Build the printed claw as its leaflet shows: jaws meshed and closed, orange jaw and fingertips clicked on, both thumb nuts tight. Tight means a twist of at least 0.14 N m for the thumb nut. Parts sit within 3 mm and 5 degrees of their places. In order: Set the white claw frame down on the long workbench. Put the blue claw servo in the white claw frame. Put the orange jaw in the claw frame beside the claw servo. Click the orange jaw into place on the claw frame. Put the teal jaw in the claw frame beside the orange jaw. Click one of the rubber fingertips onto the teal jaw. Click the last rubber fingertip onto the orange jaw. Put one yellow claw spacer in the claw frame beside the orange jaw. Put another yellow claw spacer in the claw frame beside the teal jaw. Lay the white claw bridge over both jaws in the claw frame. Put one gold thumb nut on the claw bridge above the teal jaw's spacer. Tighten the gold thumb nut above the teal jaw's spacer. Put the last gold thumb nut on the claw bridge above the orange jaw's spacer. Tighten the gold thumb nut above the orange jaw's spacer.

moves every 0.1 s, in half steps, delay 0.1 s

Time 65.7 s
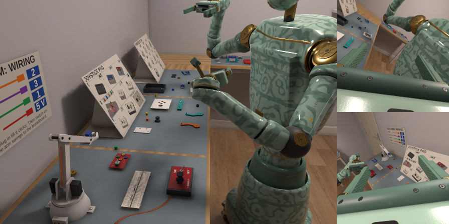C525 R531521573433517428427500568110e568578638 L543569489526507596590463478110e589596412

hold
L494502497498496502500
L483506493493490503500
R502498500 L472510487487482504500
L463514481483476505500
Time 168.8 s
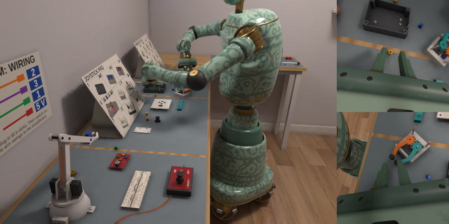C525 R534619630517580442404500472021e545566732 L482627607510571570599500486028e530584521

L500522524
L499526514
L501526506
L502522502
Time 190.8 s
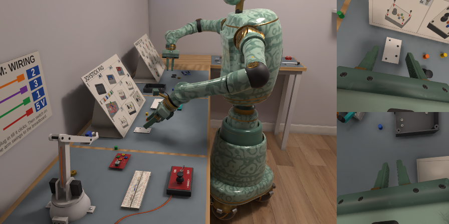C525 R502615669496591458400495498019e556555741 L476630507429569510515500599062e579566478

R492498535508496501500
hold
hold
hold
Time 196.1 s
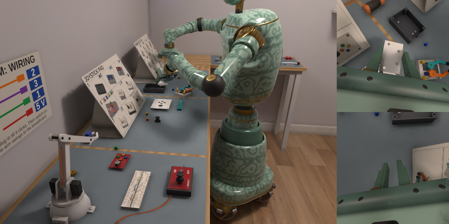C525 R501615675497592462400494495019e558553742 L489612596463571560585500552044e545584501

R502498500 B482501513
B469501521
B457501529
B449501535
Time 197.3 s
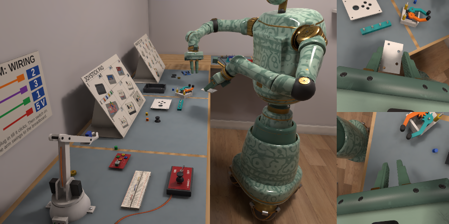C525 R544614647507592463405494469019e581553726 L553612567448570548569500573044e632584490

hold
hold
hold
hold
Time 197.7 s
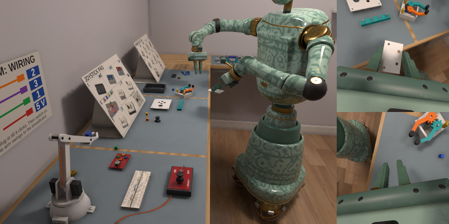C525 R548615645508592463406494467019e584553725 L559612565447571547567500574044e640584490

hold
hold
hold
hold
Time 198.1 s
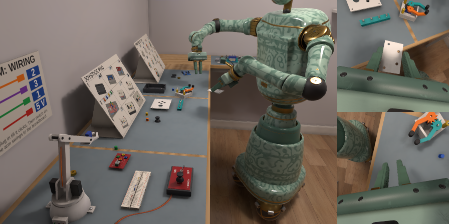C525 R548615645508592463406494467019e584553725 L559612565447571547567500574044e640584490

hold
L486504520
L468508541500502500500
L453512558
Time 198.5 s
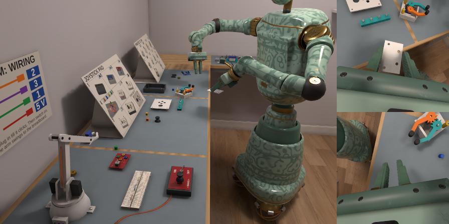C525 R548614645508592463406494467019e584553725 L558612567447571547567500574044e638585491

L444514571502502502500
L439516576502504502500
L439516576
L439516576500502502500
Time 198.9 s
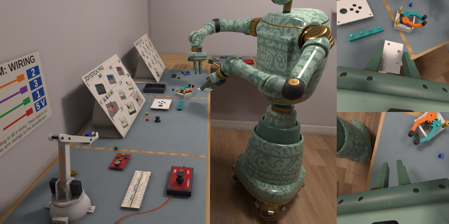C525 R548615645508592463406494467019e584553725 L546616582449570549569500572044e624589504

L442514575499502504500
L452512562501502504500
L463508548502502502500
L479504525
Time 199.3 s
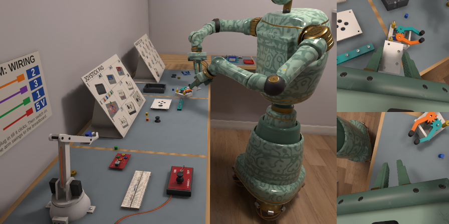C525 R548615645508592463406495467019e584553725 L533620598449570550570500571044e612590520

hold
hold
hold
L473500528
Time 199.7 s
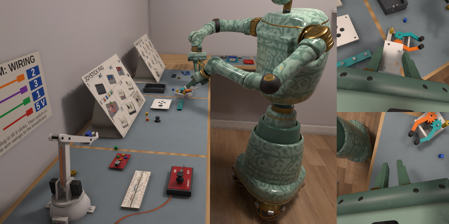C525 R548615645508592463406494467019e584553725 L531620601449569551571500571044e610590523

L448502553500502500500
L454502551
L470502531
L483504517
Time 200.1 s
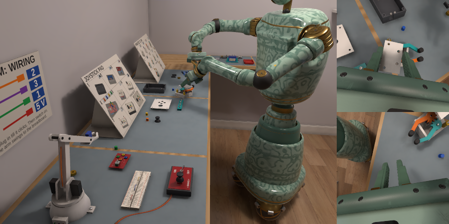C525 R547615645508592463406495467019e584553725 L523621610450570551572500570044e605588534

L487506514
L492508509
L497508504
L500506500
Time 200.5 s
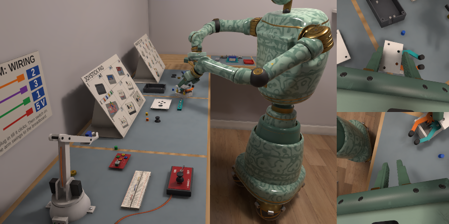C525 R548615645508592463406495467019e584553725 L520623613449569551571500570044e603587539

hold
hold
hold
L500500500
hold
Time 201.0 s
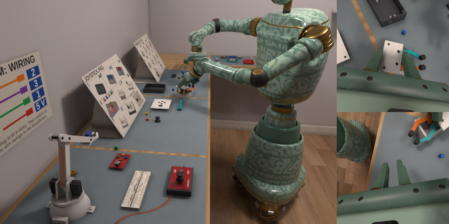C525 R548615645508592463406495467019e584553725 L519624613449569551571500570044e603588539

L500502502
L500504502
L502504502
L502504500
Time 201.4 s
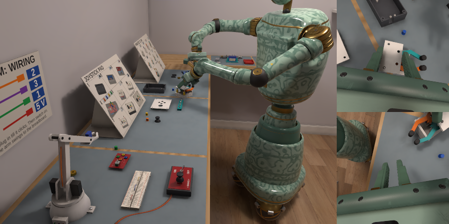C525 R548615645508592463406495467019e584553725 L519624613449569551571500570044e603588540

L500506500
L500508500
L502510500
L502510498
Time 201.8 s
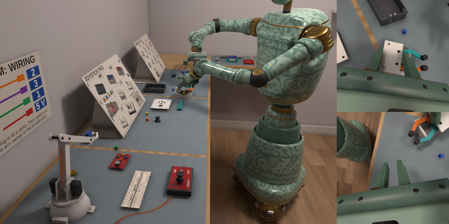C525 R548615645508592463406495467019e584553725 L519626613449569551571500570044e604589540

L502508500
L500506500
L500506500
L500506498
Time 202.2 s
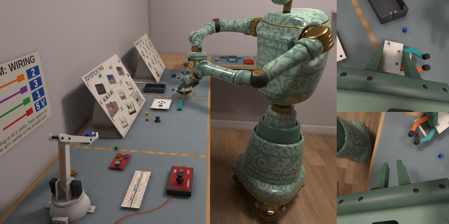C525 R548615645508592463406495467019e584553725 L519628613449569551571500570044e604589541

L500498500
hold
hold
L502500498
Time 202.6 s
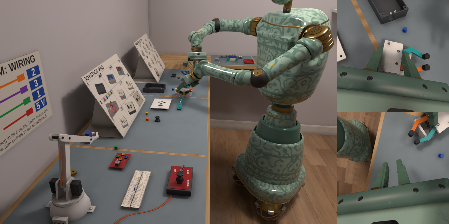C525 R548615645508592463406495467019e584553725 L519628614449569551571500570044e604589541

hold
hold
L502500500500500500510
hold
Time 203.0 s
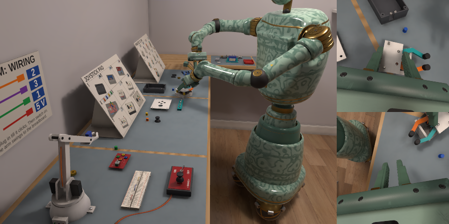C525 R548615645508592463406494467019e584553725 L519628613449569551571500570044e604590541

L500498500
hold
L502496500
L502488500
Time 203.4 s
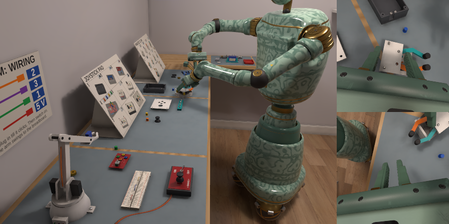C525 R548615645508592463406495467019e584553725 L519628613449569551571500570054e604590541

L502480498
L505470495
L510464490
L524470478
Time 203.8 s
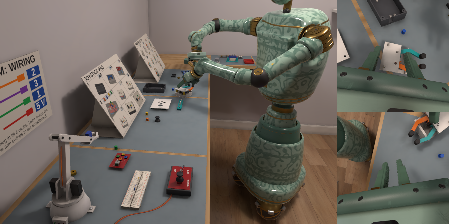C525 R548615645508592463406495467019e584553725 L520623613449569551571500570054e604588539

L534484468
L525494476
hold
hold
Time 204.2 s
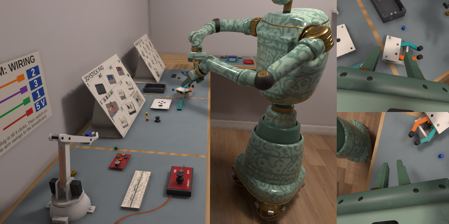C525 R548615645508592463406494467019e584553725 L525620607449569551571501570054e606588531

hold
R487504524506500501519 L505488483
R474512552510500502500 L511476461
R462520574514500503500 L516466444
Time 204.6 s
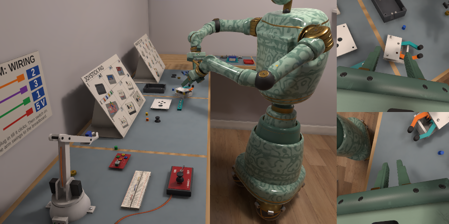C525 R545615648507593465406495467019e584553725 L525618605449569551571500570054e606588529

R453524591519498506500 L520460435
R450524597521498506500 L522456427
R449524599520500504500 L522454425
R447524600522500504500 L522454425
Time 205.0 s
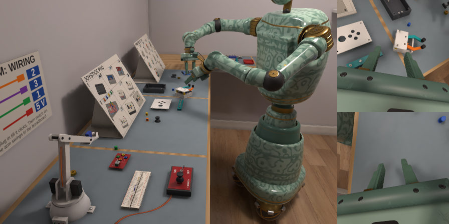C525 R535621668505597477406496465038e586552727 L529609590449569551571501570054e610584516

R447524600522498504500 L521458429
R447522600521498506500 L517464440
R450522595521498506500 L514474458
R457518582517500505500 L508484477
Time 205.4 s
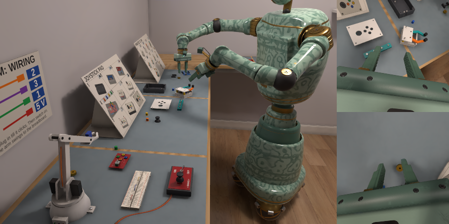C525 R523626690502600492407499464038e585553727 L533601576449569551571501570054e616579505

R468514561513500504500
R484508534
R494502511504500501500
R500498502
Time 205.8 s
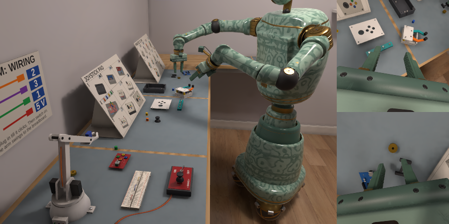C525 R517629700500600499407500464038e583554725 L534600574449569551571501570054e618578503

hold
hold
hold
R504504476e497494495
R506512456
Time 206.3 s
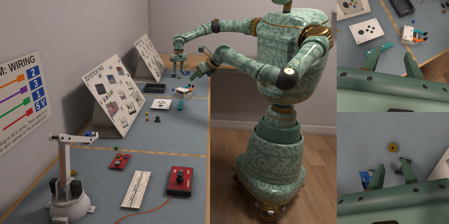C525 R517629700500600500407500464038e583554725 L534600574449569551571500570054e618578503

R505520462
R504524476500498502500
R504524491
R502520498
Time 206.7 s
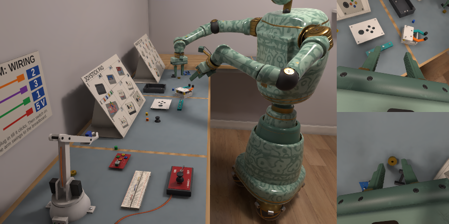C525 R518633693500600500407500464038e581555722 L534600574449569551571500570054e618578503

R500514500
R500510498
hold
R502502500
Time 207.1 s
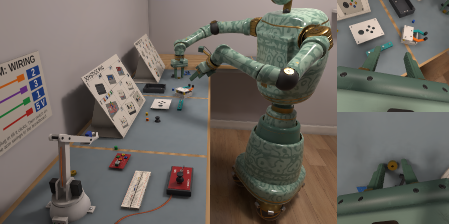C525 R518637693499600500407499463038e581556722 L534600574449569551571500570054e618578503

R502500500500500500462
hold
hold
R500500500
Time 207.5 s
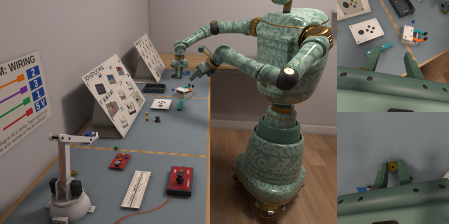C525 R518637693499600500407499463020e581556722 L534600574449569551571500570054e618578503

hold
hold
R500474490 L497512516504500503460
R499452473500498500500 L494528533505500505460
R496450442500496500500 L491542551507498507473
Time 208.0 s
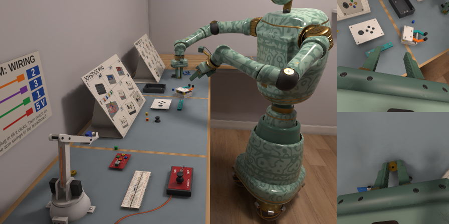C525 R518635692499600500407499463020e581556722 L534601575449568552571500570039e618579503

R493458413500494500500 L488552563510498510500
R492468399500494500500 L486556567512500512500
R493474395500494500500 L486556565512498512500
R493480395500494500500 L490546553508498510500
